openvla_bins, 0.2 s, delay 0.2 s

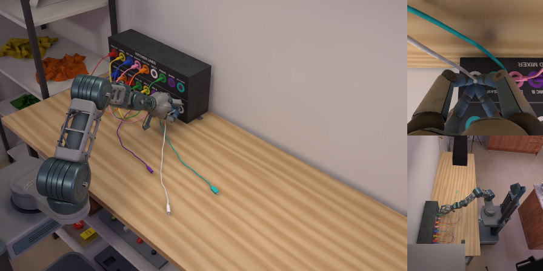R -117 -113 1677, 53 5 85, -26 -94 21, 6, tips 0 -16 155, 17 0 156, 0 9 151, -8 0 151. Base. Camera 1026, 5 -79 -62

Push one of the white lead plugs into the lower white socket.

128 129 128 128 128 128 0 128 128 128 128 128 128 128 128 128 128 128 128 128 128 128
